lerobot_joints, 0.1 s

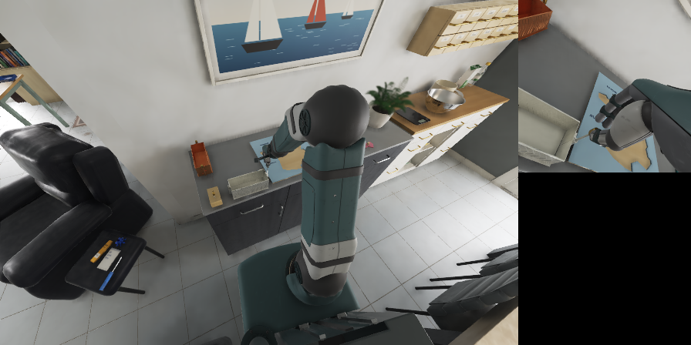R joints 2 22 124 -3 0, 565 1 169, 0 0 -100, 100 -3 0, 13, tips 15 33 125, 21 61 126, 4 62 126. Torso joints 804. Base. Head -12 52. Camera 14 158 809, 61 -13 -78, -21 -98 0
{"j1.pos": 1.6, "j2.pos": 21.7, "j3.pos": 124.1, "j4.pos": -2.9, "j5.pos": -0.1, "grip.pos": 14, "thumb_x.pos": 15.0, "thumb_y.pos": 32.7, "thumb_z.pos": 124.7, "index_x.pos": 20.9, "index_y.pos": 60.8, "index_z.pos": 125.6, "middle_x.pos": 4.2, "middle_y.pos": 61.6, "middle_z.pos": 125.9, "t1.pos": 804.1, "forward.pos": 0.0, "left.pos": 0.0, "turn_left.pos": 0.0, "pan.pos": -11.9, "tilt.pos": 51.6}

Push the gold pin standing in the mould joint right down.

{"j1.pos": 1.8, "j2.pos": 22.1, "j3.pos": 123.6, "j4.pos": -2.8, "j5.pos": 0.1, "grip.pos": 7, "thumb_x.pos": 15.0, "thumb_y.pos": 38.7, "thumb_z.pos": 124.7, "index_x.pos": 20.9, "index_y.pos": 54.8, "index_z.pos": 125.6, "middle_x.pos": 4.2, "middle_y.pos": 55.6, "middle_z.pos": 125.9, "t1.pos": 804.1, "forward.pos": 0.1, "left.pos": 0.0, "turn_left.pos": 0.0, "pan.pos": -11.9, "tilt.pos": 51.6}
